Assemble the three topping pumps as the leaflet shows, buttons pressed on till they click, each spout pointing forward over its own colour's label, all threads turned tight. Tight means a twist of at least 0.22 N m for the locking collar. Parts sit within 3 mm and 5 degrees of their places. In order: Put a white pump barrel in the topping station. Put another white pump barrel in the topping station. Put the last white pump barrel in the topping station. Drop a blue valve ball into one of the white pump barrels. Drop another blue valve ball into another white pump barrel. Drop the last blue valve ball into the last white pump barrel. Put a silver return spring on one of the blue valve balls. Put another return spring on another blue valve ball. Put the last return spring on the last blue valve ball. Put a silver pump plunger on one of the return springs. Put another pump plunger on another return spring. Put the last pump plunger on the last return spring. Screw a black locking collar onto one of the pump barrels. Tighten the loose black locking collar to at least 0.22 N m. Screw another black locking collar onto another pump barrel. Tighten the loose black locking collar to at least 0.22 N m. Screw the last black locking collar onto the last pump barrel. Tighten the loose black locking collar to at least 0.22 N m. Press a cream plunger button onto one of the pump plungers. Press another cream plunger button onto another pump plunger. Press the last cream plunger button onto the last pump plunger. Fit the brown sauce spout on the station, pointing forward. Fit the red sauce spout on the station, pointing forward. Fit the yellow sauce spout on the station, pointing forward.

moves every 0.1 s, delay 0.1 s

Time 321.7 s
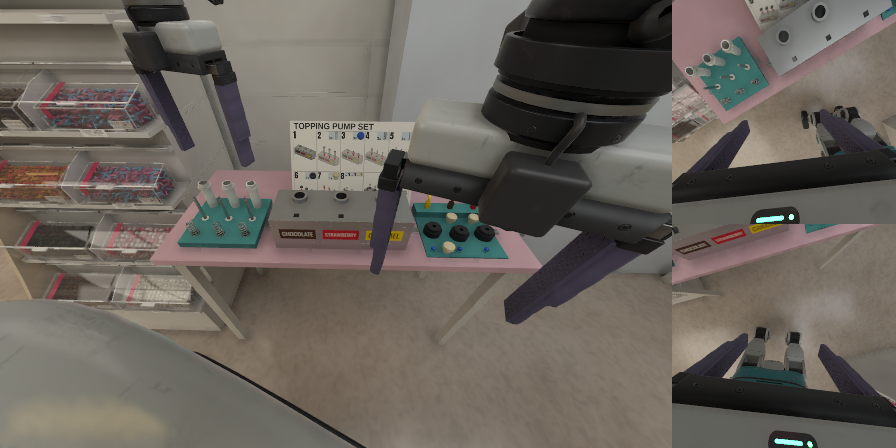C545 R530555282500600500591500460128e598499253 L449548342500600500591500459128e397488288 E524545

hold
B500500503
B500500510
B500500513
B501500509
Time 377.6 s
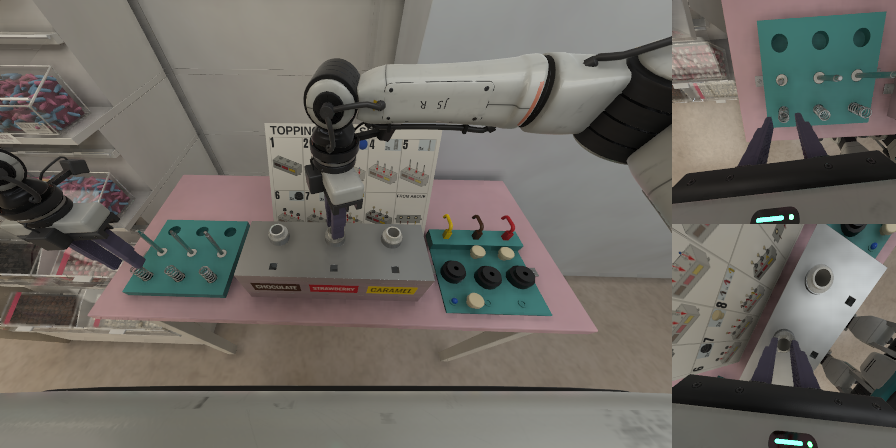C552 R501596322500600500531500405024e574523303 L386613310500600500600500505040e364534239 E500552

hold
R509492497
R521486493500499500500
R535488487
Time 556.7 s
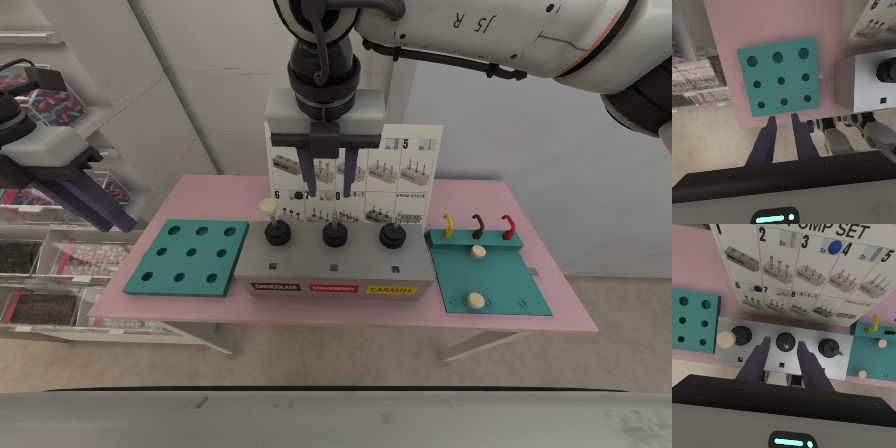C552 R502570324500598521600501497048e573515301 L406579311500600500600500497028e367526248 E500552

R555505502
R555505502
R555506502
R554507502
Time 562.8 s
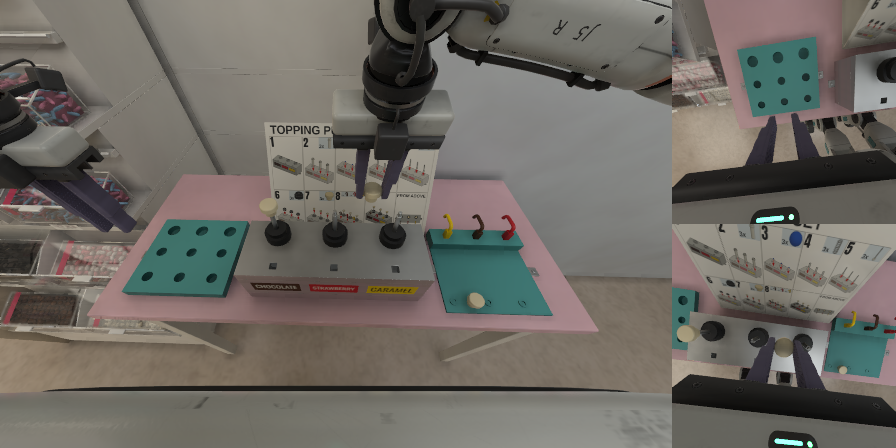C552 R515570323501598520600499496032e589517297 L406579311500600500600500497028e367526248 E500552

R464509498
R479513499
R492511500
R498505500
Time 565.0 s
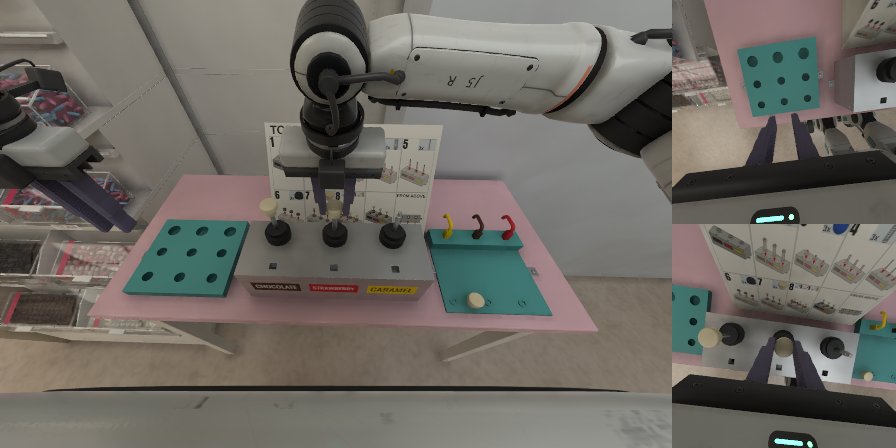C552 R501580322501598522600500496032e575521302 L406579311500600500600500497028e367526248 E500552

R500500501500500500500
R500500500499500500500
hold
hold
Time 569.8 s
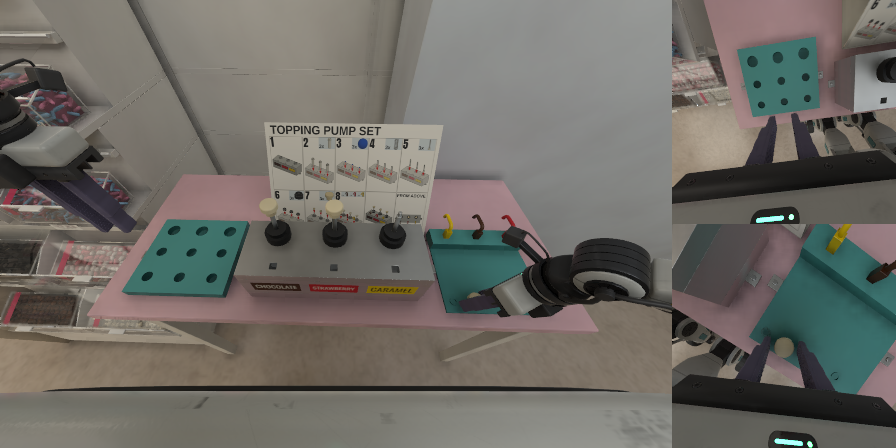C552 R581629295492598519592500539048e639538235 L406579311500600500600500497028e367526248 E500552

R500500500500500500478
hold
hold
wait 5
R500486500500500500492
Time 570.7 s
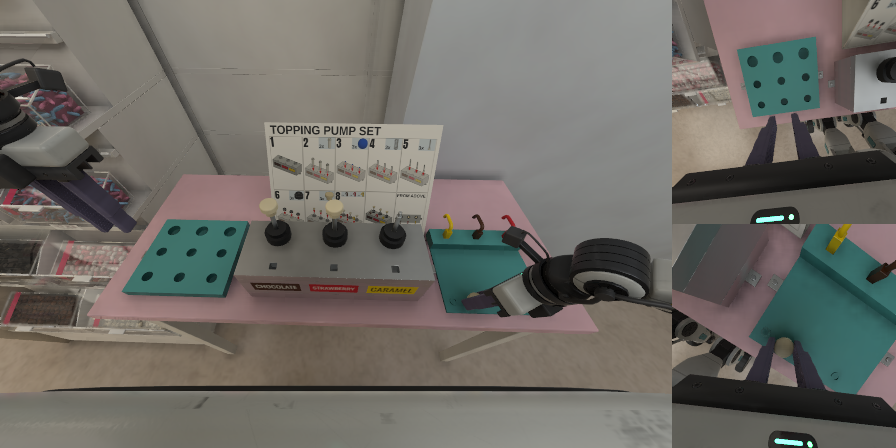C552 R581629295492598519592500539032e639538235 L406579311500600500600500497028e367526248 E500552

R499472501
R493462503500503500500
R486458507500506500500
R479458512499507499500
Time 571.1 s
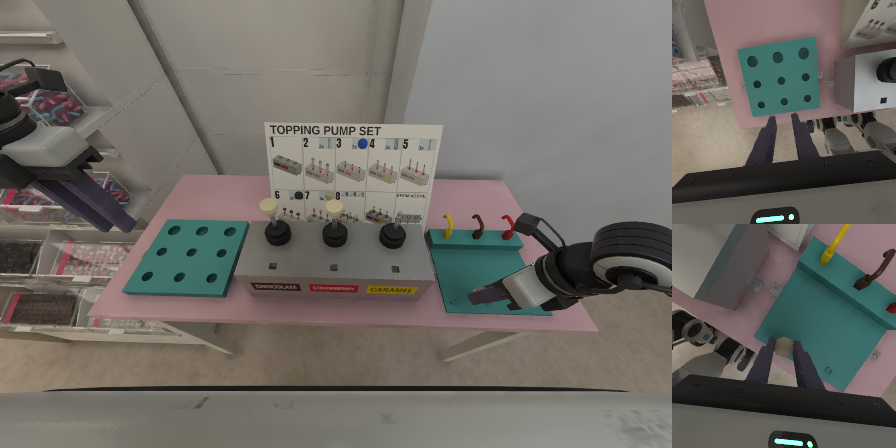C552 R580619296492598519593500537032e639536233 L406579311500600500600500497028e367526248 E500552

R474459514499507500500e494498540
R471461515500508500500e490495544
R470462516500508500500e486493548
R469464517499507500500e481490549 Le500500500
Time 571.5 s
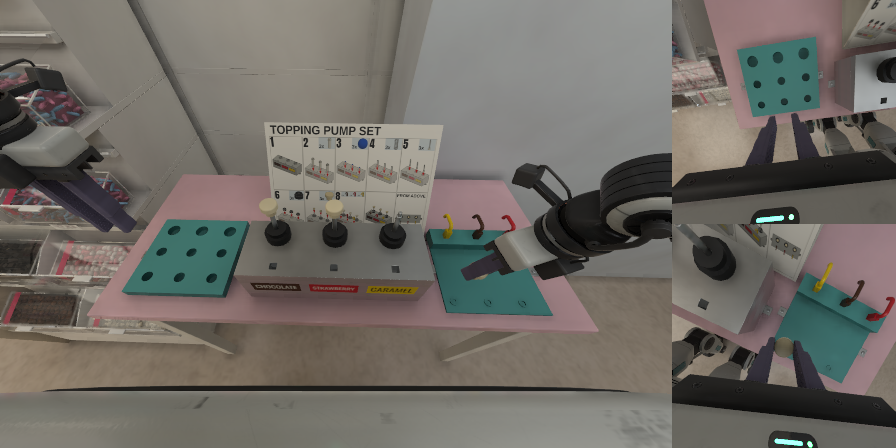C552 R569600301495598520596500527032e636535248 L406579311500600500600500497028e367526248 E500552

R468464517500507500500
R468465517500507500500
R467466518500507500500
R465468519500508500500
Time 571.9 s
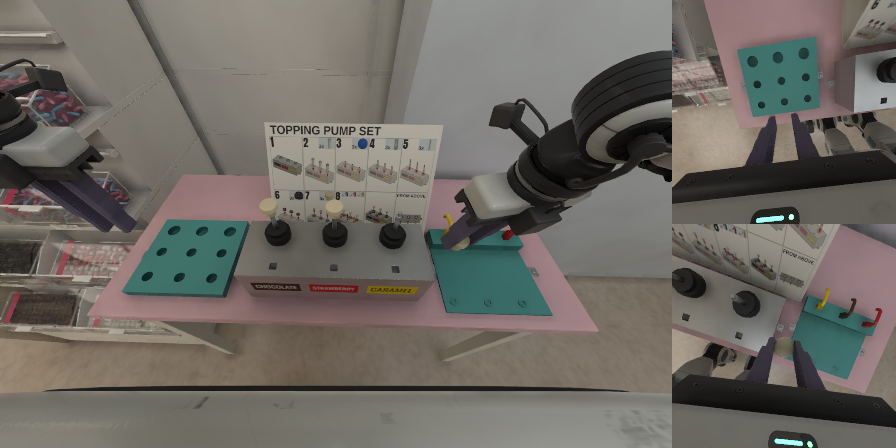C552 R555584309497598520599500516032e627530269 L406579311500600500600500497028e367526248 E500552

R464471519501508500500
R463478519501507501500
R465488518501507501500e467487525
R475502514501506500500
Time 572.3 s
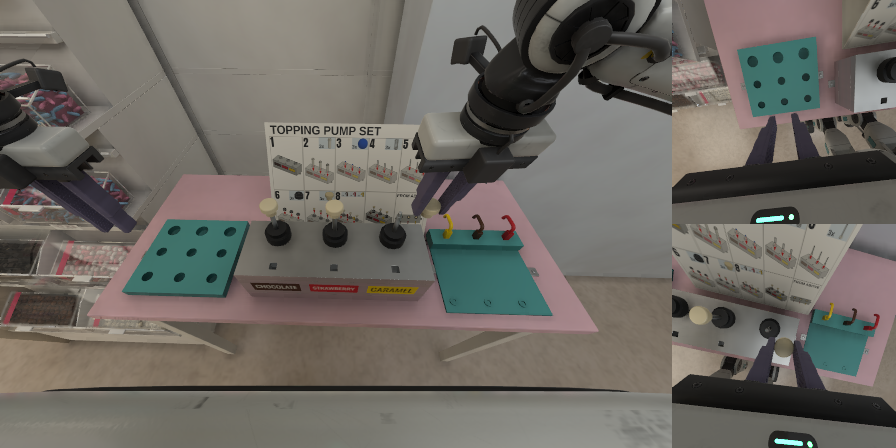C552 R540572317500598520600500504032e611523286 L406579311500600500600500497028e367526248 E500552

R486512508501504500500
R495512503501502501500
R499506501
hold
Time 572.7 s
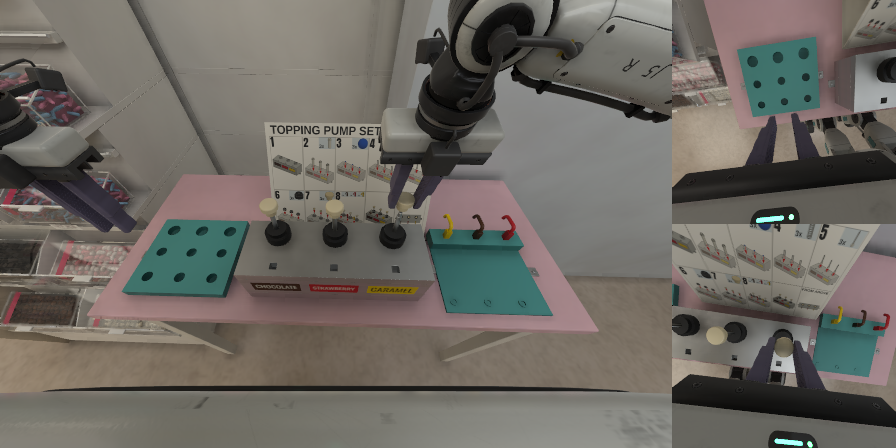C552 R532575321501598521600500497032e603522291 L406579311500600500600500497028e367526248 E500552

hold
hold
hold
R501503500
R501507499499500500500
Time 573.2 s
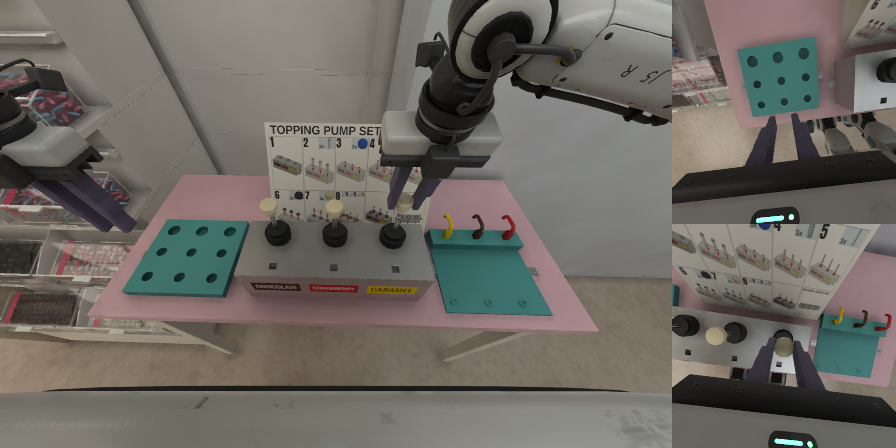C552 R532575321501598521600500497032e604522291 L406579311500600500600500497028e367526248 E500552

R501509499
R500508500
hold
hold
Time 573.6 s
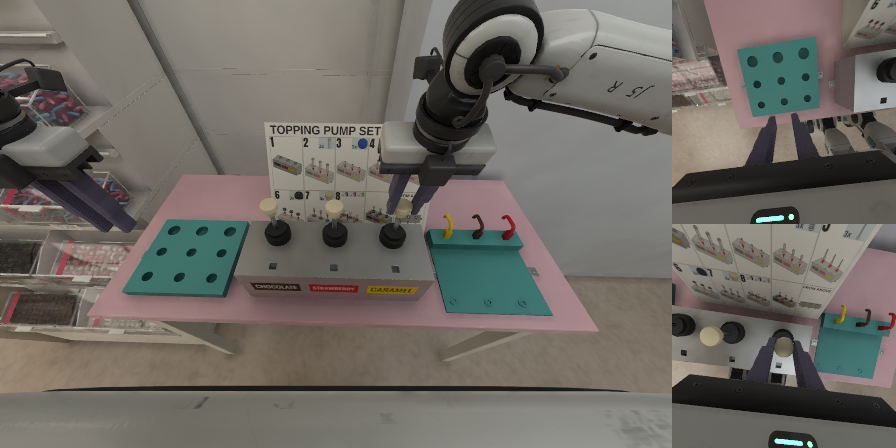C552 R532579321501598520600500497032e604524291 L406579311500600500600500497028e367526248 E500552

hold
R500501500
R500503500
R500505500
R500505500
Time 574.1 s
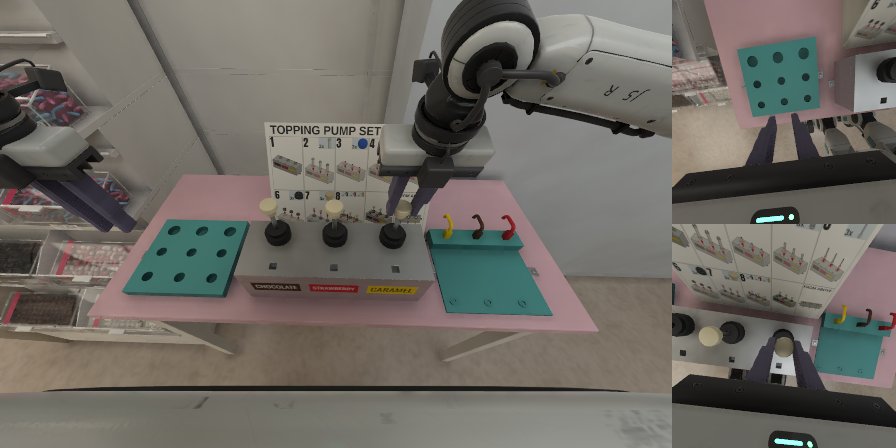C552 R532580321501598520600500497032e604524291 L406579311500600500600500497028e367526248 E500552

R500505500
R500506500
R501508500
R501510500
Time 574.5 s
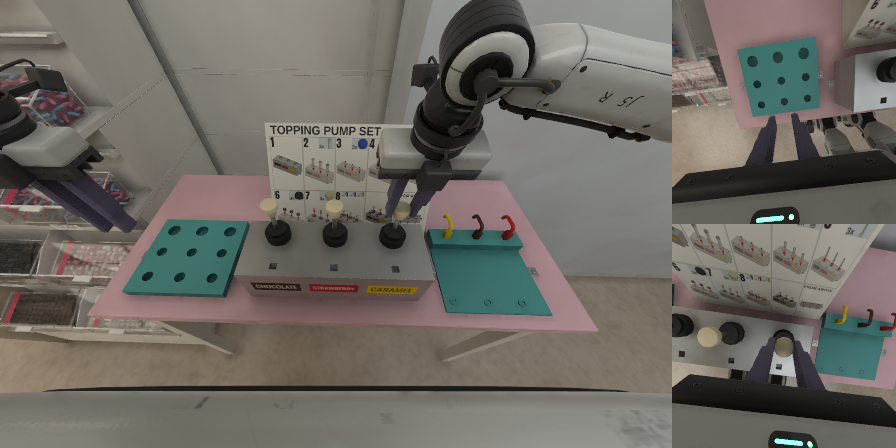C552 R532580321501598521600500497032e604525291 L406579311500600500600500497028e367526248 E500552

R500500500500500500500
hold
hold
hold
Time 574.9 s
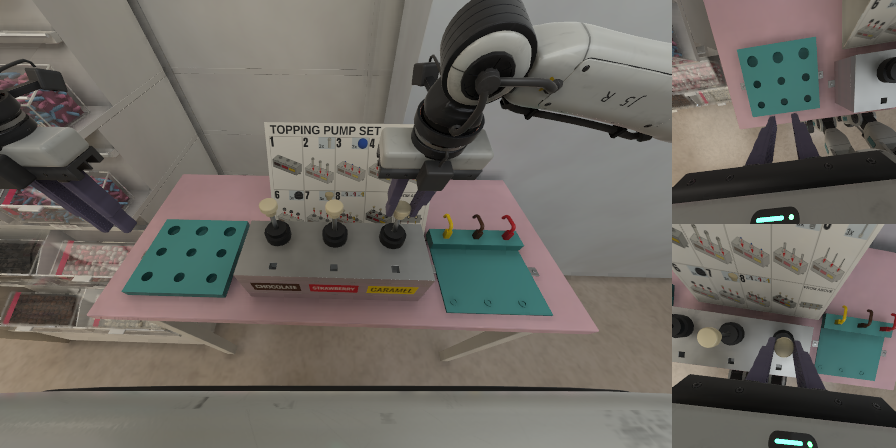C552 R532580321500598521600500497032e604525291 L406579311500600500600500497028e367526248 E500552

hold
hold
R501500500499500500511
hold
hold
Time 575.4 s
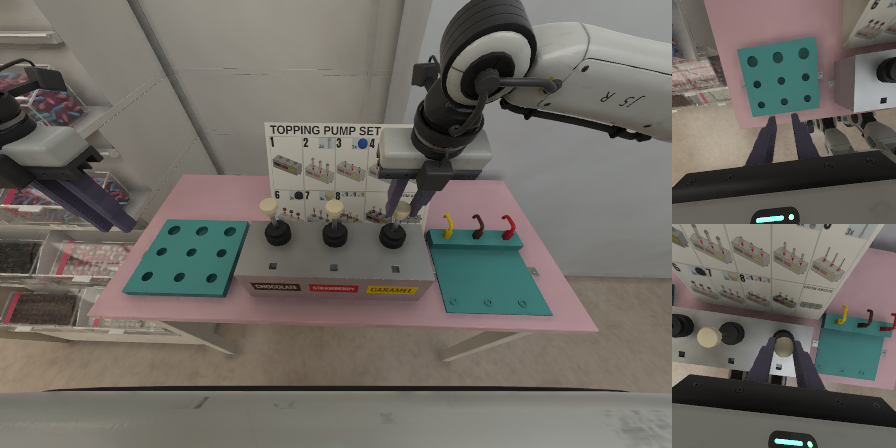C552 R532580321501598520600500497032e604525291 L406579311500600500600500497028e367526248 E500552

hold
R500500500
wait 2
R500486500
R501472500
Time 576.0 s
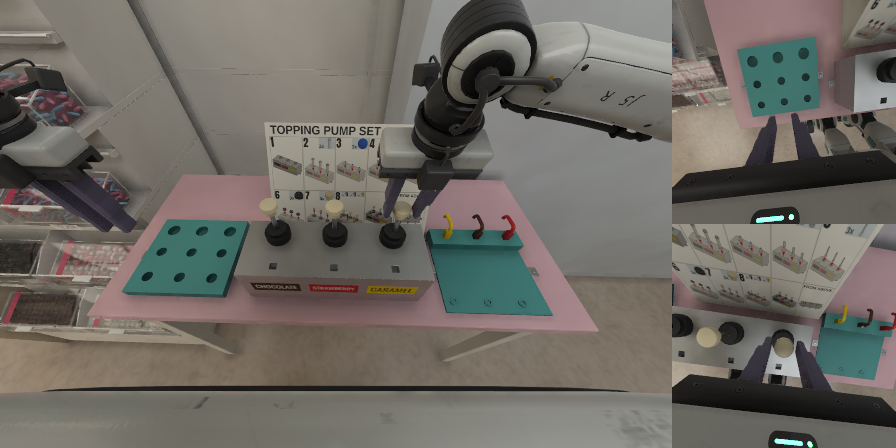C552 R533580321501598520600500497043e604525291 L406579311500600500600500497028e367526248 E500552

R510472502498500500500
R521481505497500500500
R535496509496500500500
R544509512496500500500
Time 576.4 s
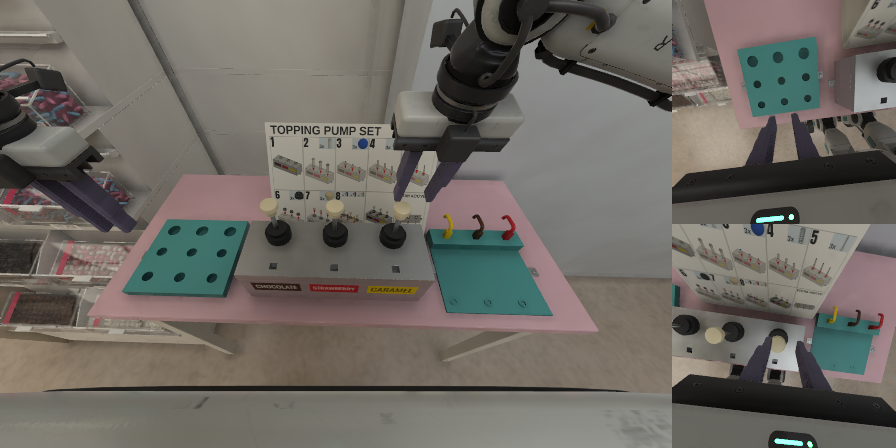C552 R537570322500598518600500497043e607521289 L406579311500600500600500497028e367526248 E500552

R546519512496500500500
R545523512496500500500
R544526512496501499500
R543528511496501499500
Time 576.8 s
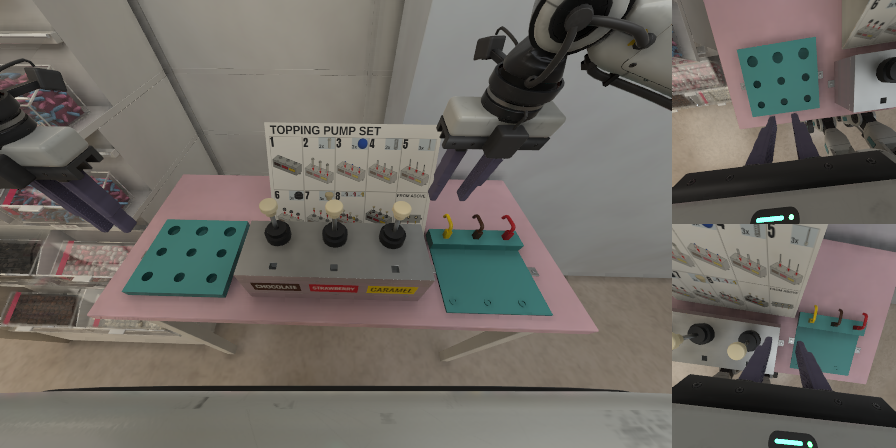C552 R557577327500599511600501497043e618527280 L406579311500600500600500497028e367526248 E500552

R542529511496500500500
R542528511496500500500e511508486
R542528512497500499500e509506488
R542528512497500499500
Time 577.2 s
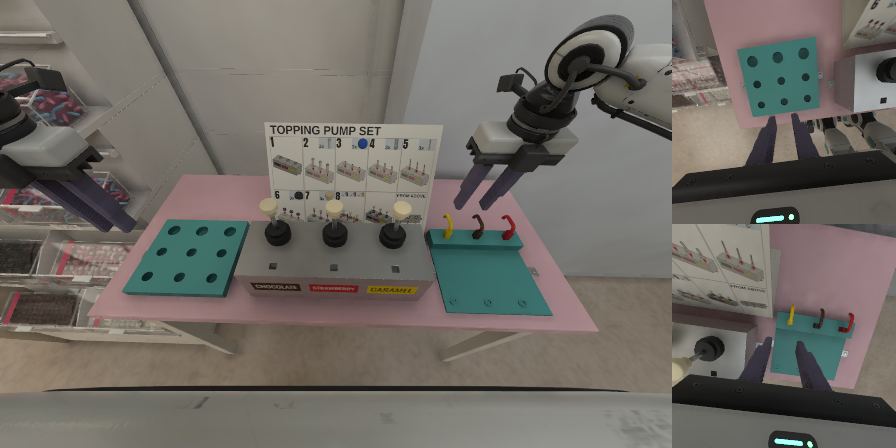C552 R575589332500600505600501497043e624532273 L406579311500600500600500497028e367526248 E500552

R540531510496500500500
R536532509497500500500
R525529506497500499500
R513522504
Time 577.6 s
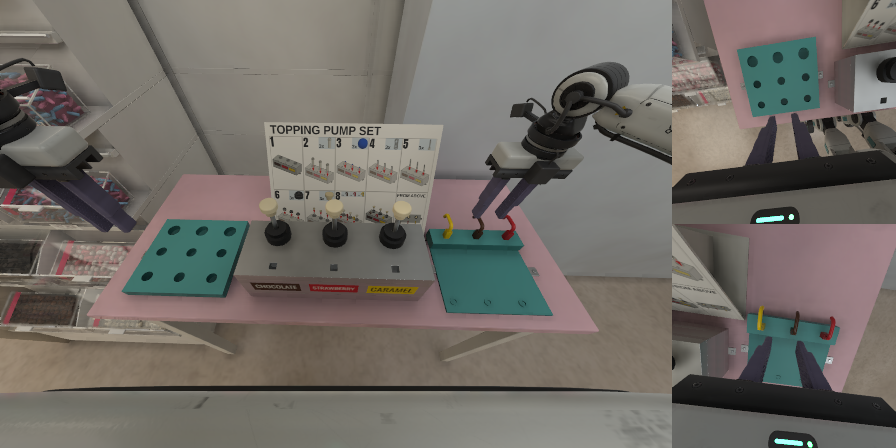C552 R593602337499600499600501497043e626536270 L406579311500600500600500497028e367526248 E500552

R504512502
R501504500500500500500
hold
hold
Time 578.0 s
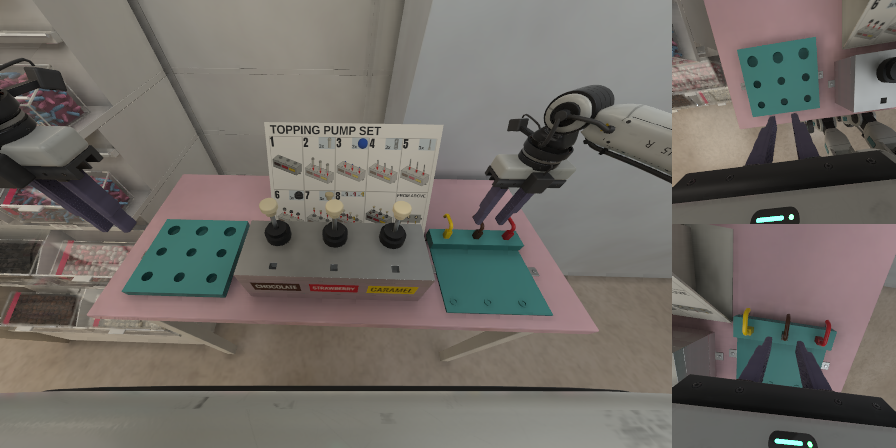C552 R596609337500600497600500497043e626538271 L406579311500600500600500497028e367526248 E500552

R501509500
R502519500
R501525500
R500526500
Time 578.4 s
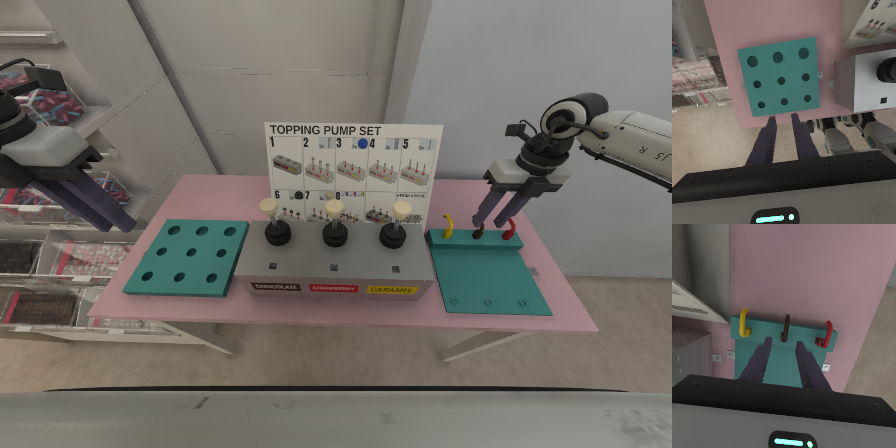C552 R597613337500600497600500497043e625540271 L406579311500600500600500497028e367526248 E500552

R500523500
R500518501
R500510501
hold
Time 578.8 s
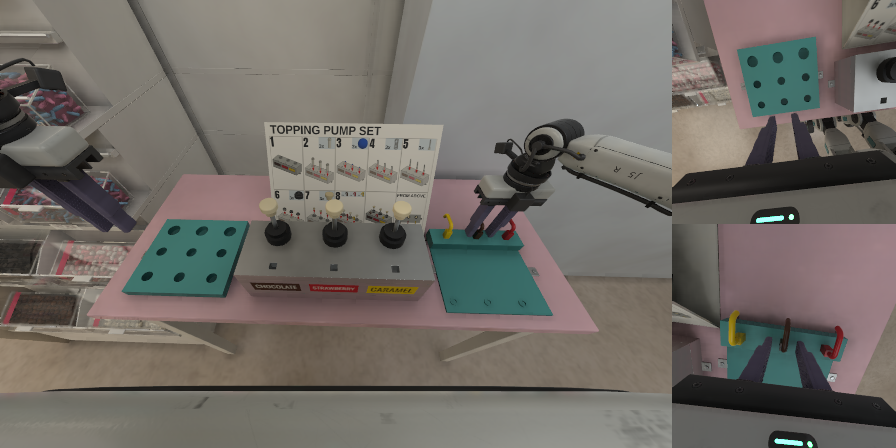C552 R597623337500600497600500497043e625543271 L406579311500600500600500497028e367526248 E500552

hold
R500500499500500500460
R500500499500500500460
R500500500500500500460
hold
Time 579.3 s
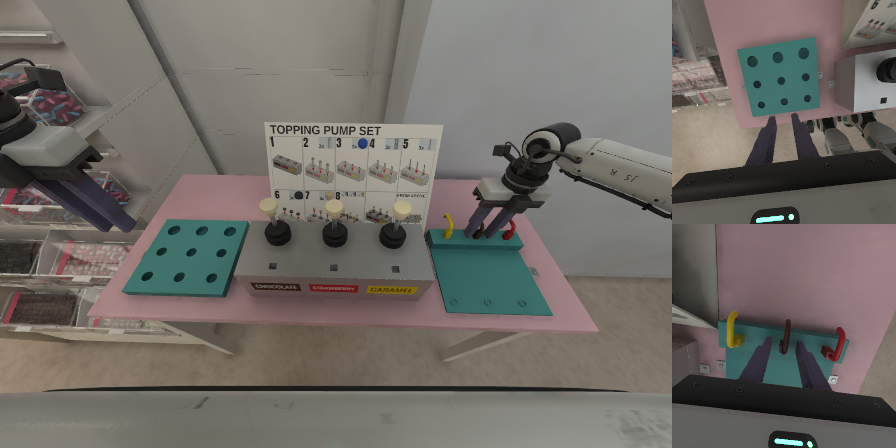C552 R597623337500600497600500497043e625543271 L406579311500600500600500497028e367526248 E500552

R500500500500500500460
hold
hold
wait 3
R500493500
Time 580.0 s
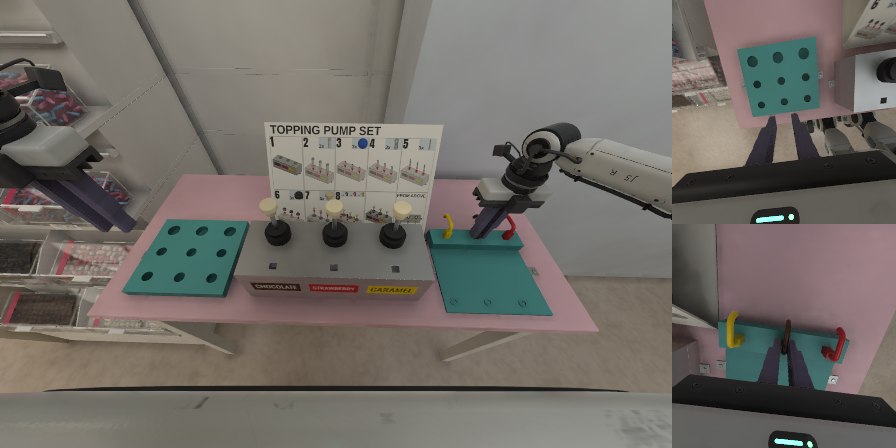C552 R597623338500600497600500497013e625543271 L406579311500600500600500497028e367526248 E500552

R500486501
R500480501
R499475500500502500500
R493466495500513500500
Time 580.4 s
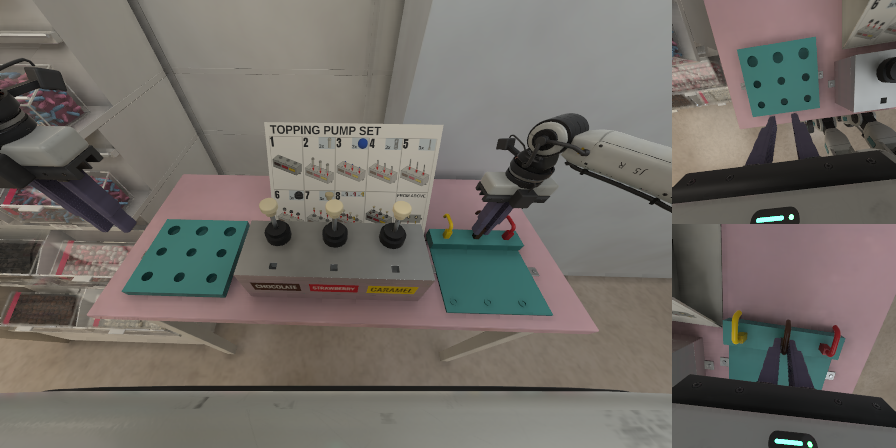C552 R597618338500600497600500497013e625542271 L406579311500600500600500497028e367526248 E500552

R485459488500525499500
R476463480500529499500e505485494
R468471474500530499500
R464477470500530500500
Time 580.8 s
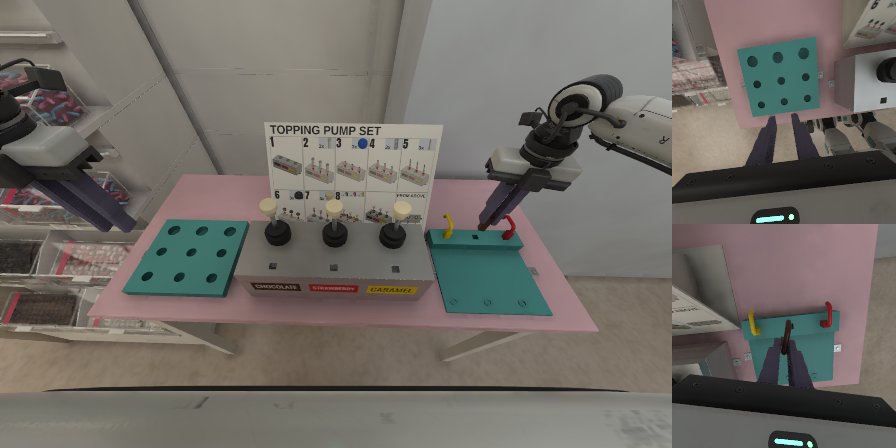C552 R591602333500600498594499467013e627536269 L406579311500600500600500497028e367526248 E500552

R462481469499530500500
R461483468499530500500
R460485468499529500500
R460487467500529500500
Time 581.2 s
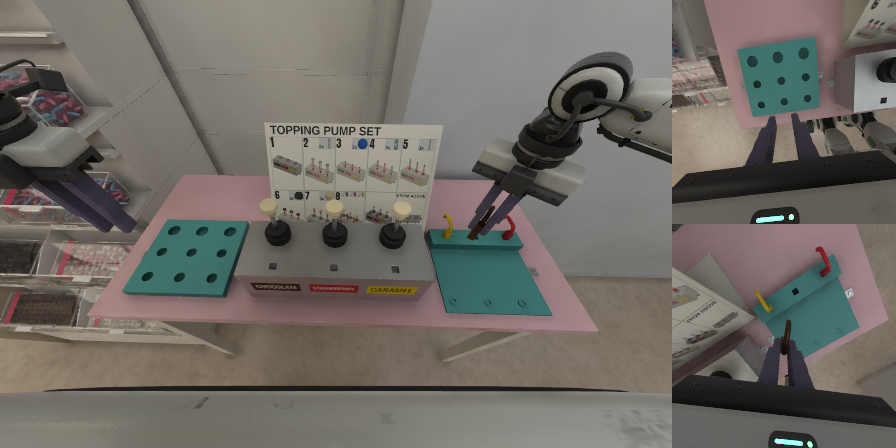C552 R574593320501600499570498429013e627534268 L406579311500600500600500497028e367526248 E500552

R459488468500530500500
R457490469500530501500e487491517
R456491473499530501500
R452492482499531500500
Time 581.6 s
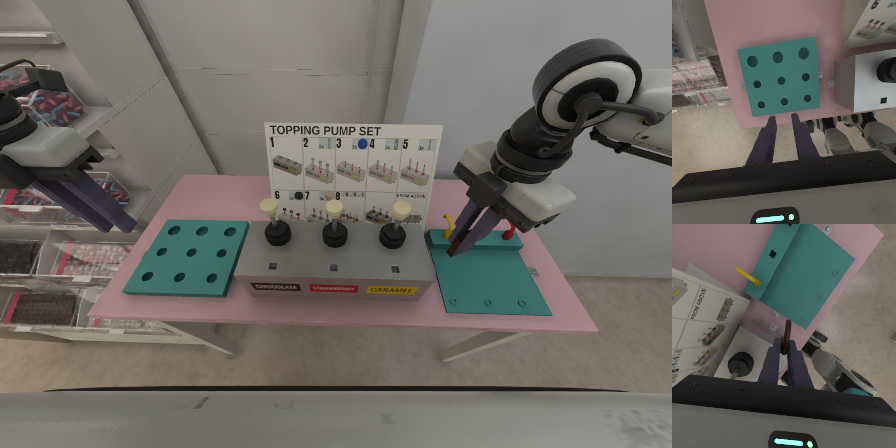C552 R557588306501600499532499405013e623531274 L406579311500600500600500497028e367526248 E500552

R448493492500531500500
R447494499500530501500
R447496501500530501500
R447497502501530501500
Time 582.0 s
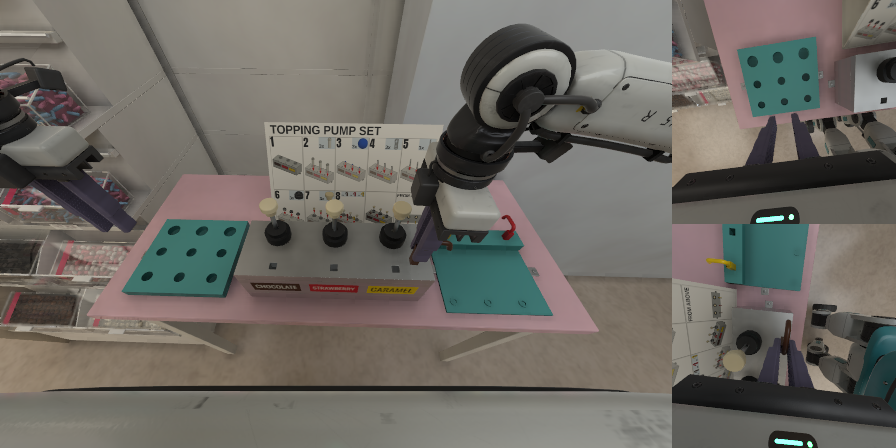C552 R535584301501600499486499401013e608527289 L406579311500600500600500497028e367526248 E500552

R447497503501529500500e452489523
R447498503501529500500e450488519
R447498502501530501500e451490514
R448498503501530501500
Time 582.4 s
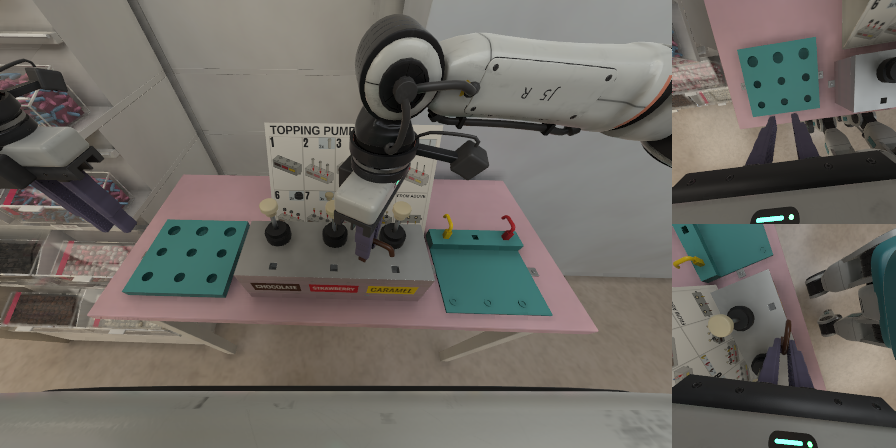C552 R511584302501600498445499417013e585522300 L406579311500600500600500497028e367526248 E500552

R448498503501529501500
R447498503501529501500
R448500503501531500500
R451507503501533500500
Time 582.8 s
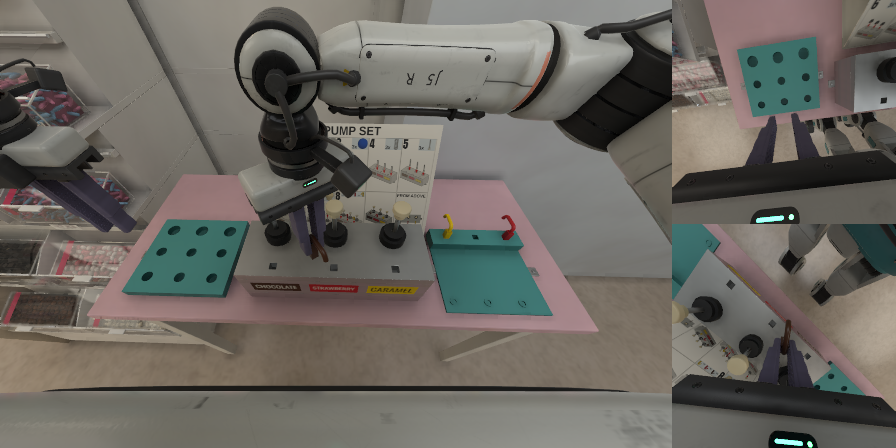C552 R488583303501600499414500449013e563519303 L406579311500600500600500497028e367526248 E500552

R456515503502534501500
R472520502502528501500
R487521502501520501500
R496515501500510501500
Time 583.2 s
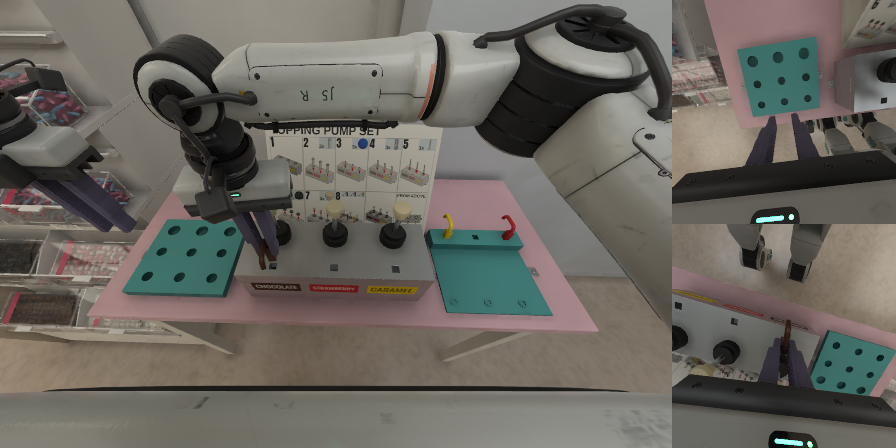C552 R470588304501600500400501494013e545520301 L406579311500600500600500497028e367526248 E500552

R499506501500503501500
hold
hold
hold
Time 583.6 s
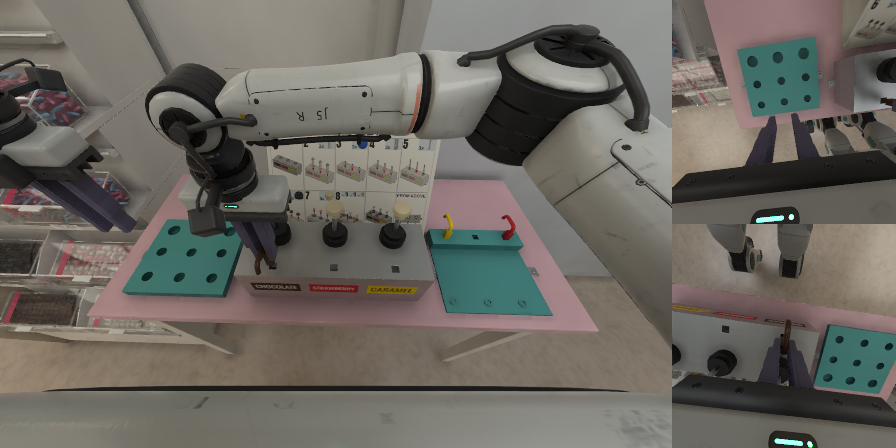C552 R469592304500600500400500503013e544522301 L406579311500600500600500497028e367526248 E500552

R501504500
R501507499
R500507499
R499507500
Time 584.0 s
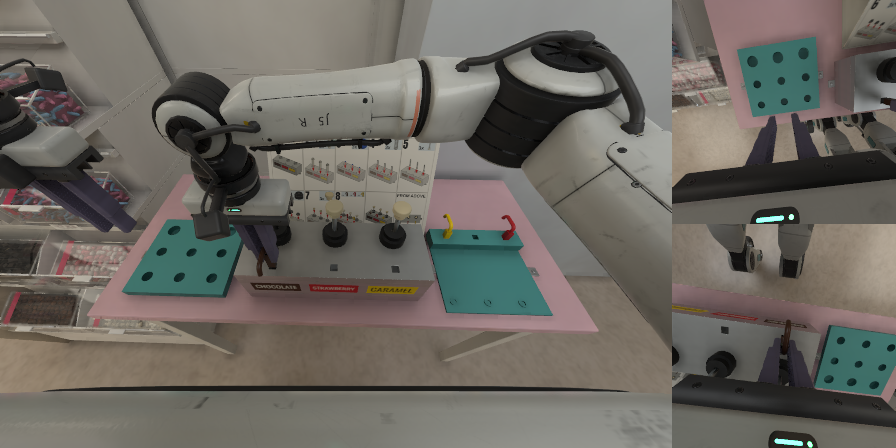C552 R469594304500600500400500503013e544523301 L406579311500600500600500497028e367526248 E500552

R500509500
R500510500
R500510500
R500510499
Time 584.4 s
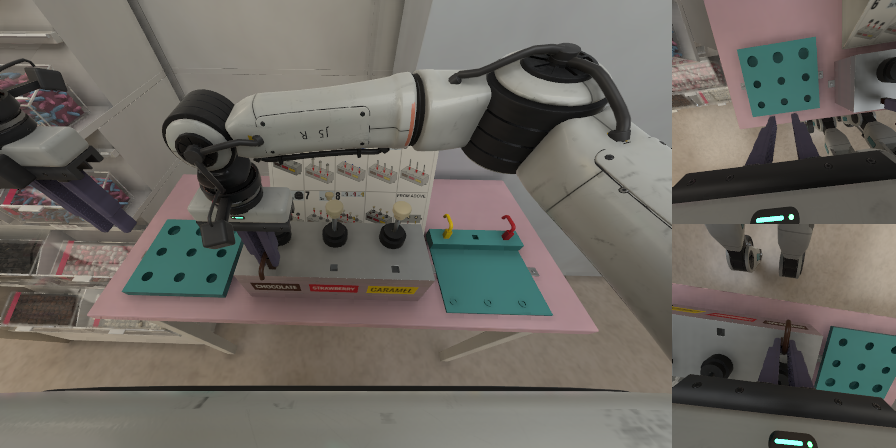C552 R469598304500600500400500503013e544524302 L406579311500600500600500497028e367526248 E500552

R500506499
hold
R500500500
hold
R500500500500500500523
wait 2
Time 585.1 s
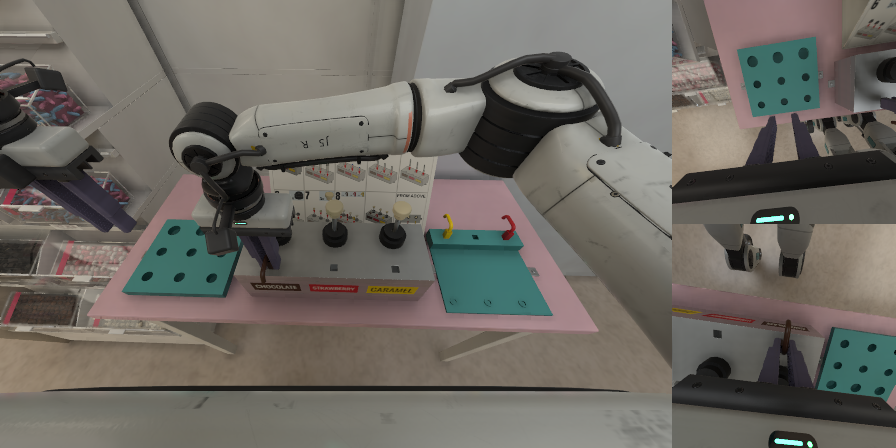C552 R469600304500600500400500503013e544526302 L406579311500600500600500497028e367526248 E500552

hold
hold
hold
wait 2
R500490500
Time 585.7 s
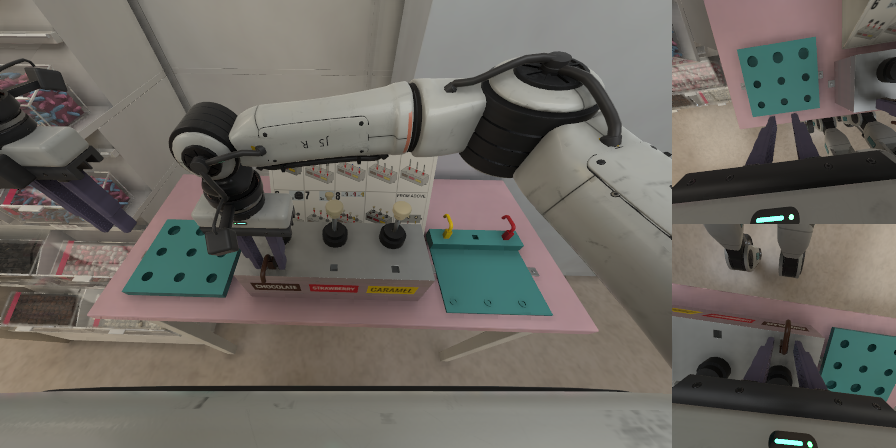C552 R469600304500600500400500503036e544526302 L406579311500600500600500497028e367526248 E500552

R500478500
R500468500
R502465500500498500500
R512471499500489500500
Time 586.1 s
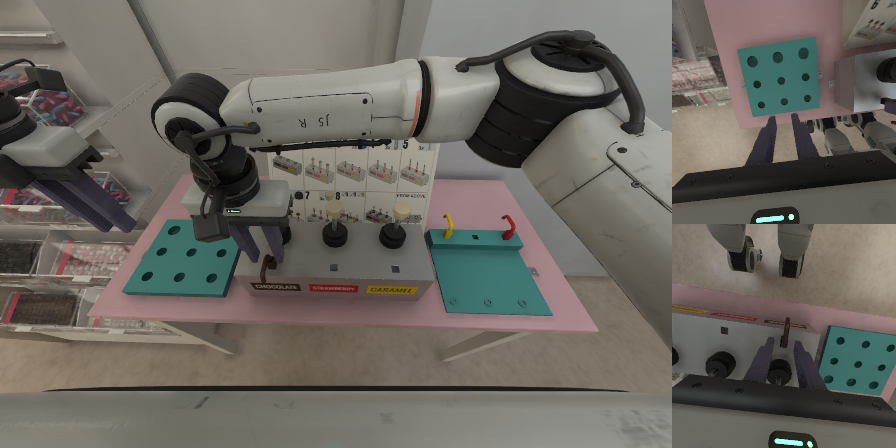C552 R469592304500600500400500503036e544521301 L406579311500600500600500497028e367526248 E500552

R525480499500478500500
R539492499499472500500
R548501498499471499500
R551506498499472499500
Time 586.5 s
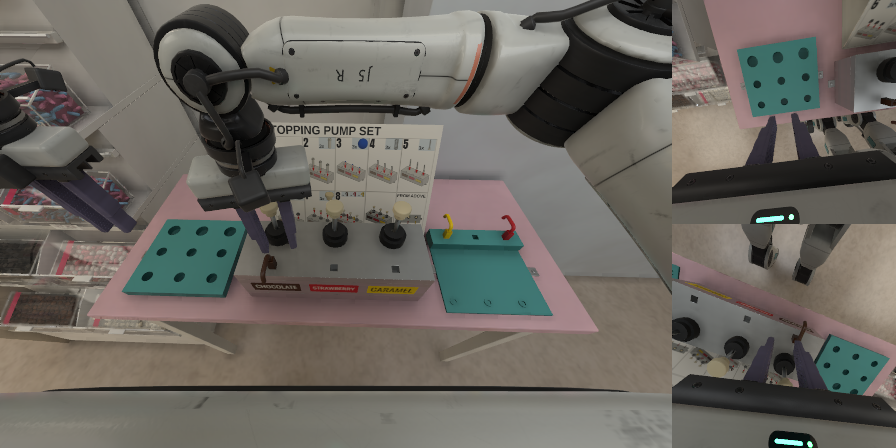C552 R480582303499600500403499475036e555518302 L406579311500600500600500497028e367526248 E500552

R551507498499472500500
R552508497499472500500
R552508497499472499500
R552508498499472499500
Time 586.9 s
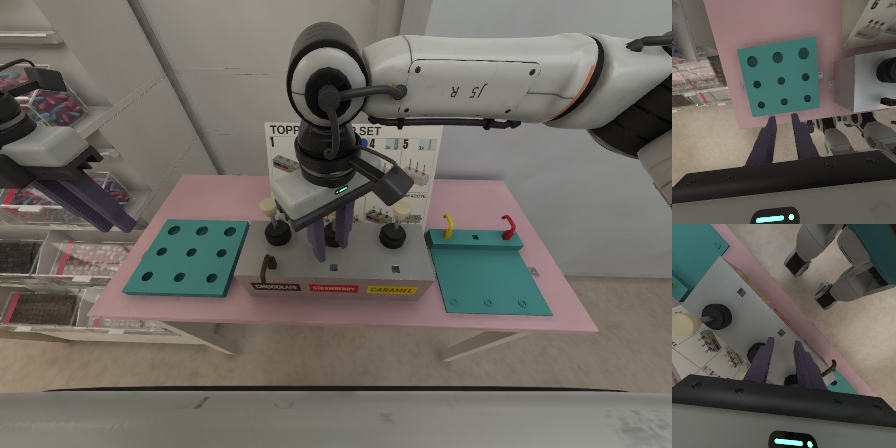C552 R502585302499600500423499437036e578521302 L406579311500600500600500497028e367526248 E500552

R551508498499473499500
R551508498499473499500
R552508498500472500500
R552507499500472500500
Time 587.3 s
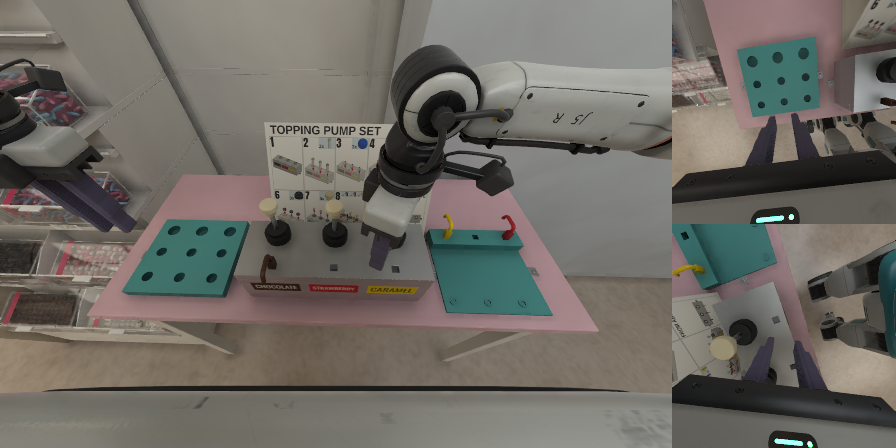C552 R525589301500600499455499411036e599526294 L406579311500600500600500497028e367526248 E500552

R551507500499472499500
R550507505499471499500e537506466
R550508510499471500500e532505465
R549508515499471500500e527505467
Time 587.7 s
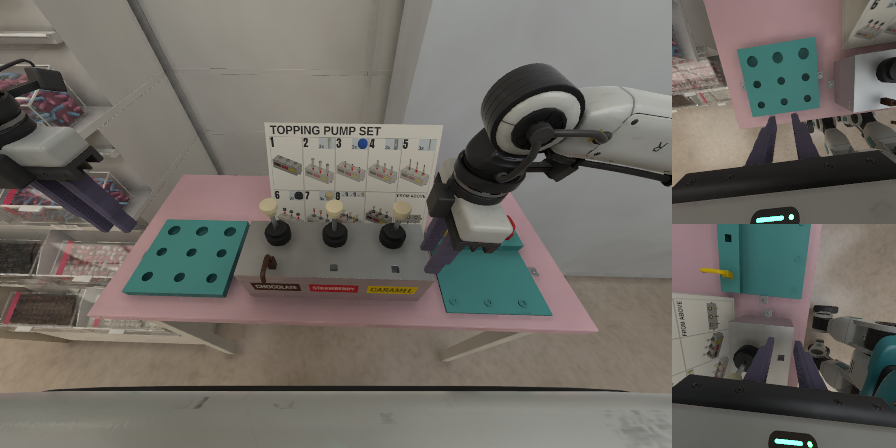C552 R547592302499600499497499400036e619531279 L406579311500600500600500497028e367526248 E500552

R547508520500472500500e520505472
R545507524500472499500
R545507525500472499500
R545507525500472500500
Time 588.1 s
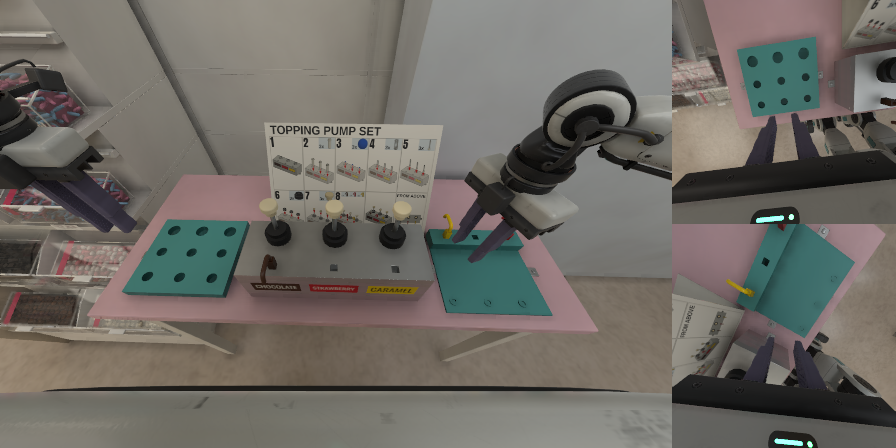C552 R568595310499600498539498408036e628533266 L406579311500600500600500497028e367526248 E500552

R545507525500472500500
R544507525500471500500
R544507526500471500500
R544508526501472500500
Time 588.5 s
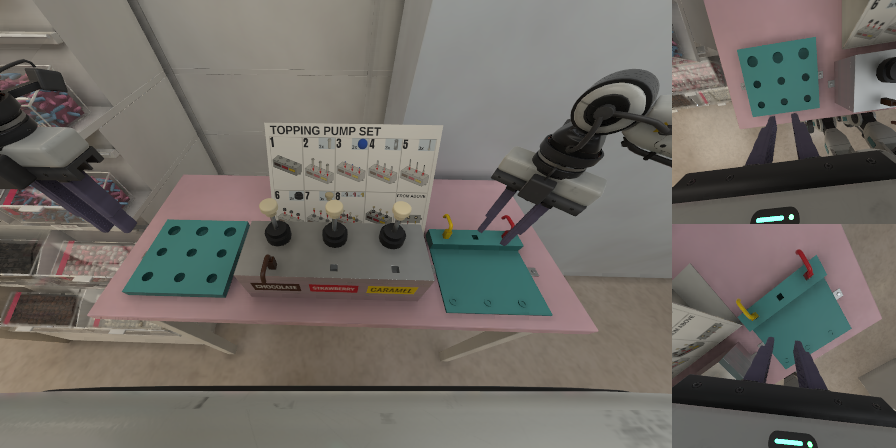C552 R588598321499600497574499432036e631534261 L406579311500600500600500497028e367526248 E500552

R544508525501472500500
R544510524500471500500
R540513523500471500500
R528516517501475500500e496502508
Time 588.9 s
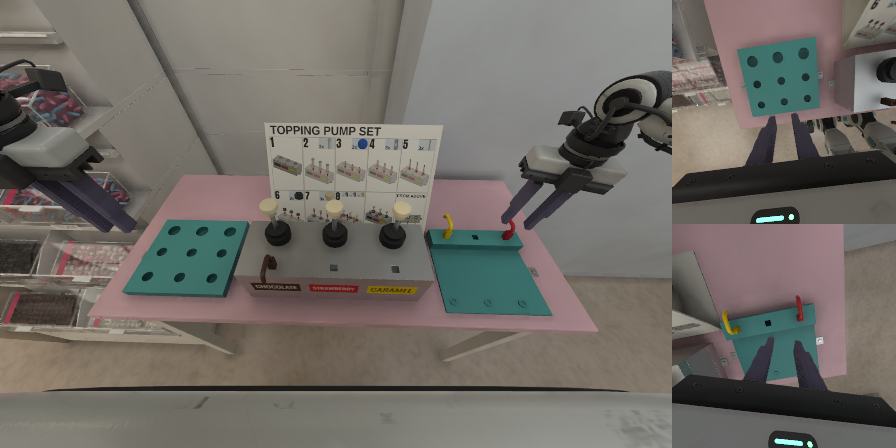C552 R608602332499600497595500469036e631536262 L406579311500600500600500497028e367526248 E500552

R516517510501481500500e497501506
R506510505501490499500
R501503502
hold
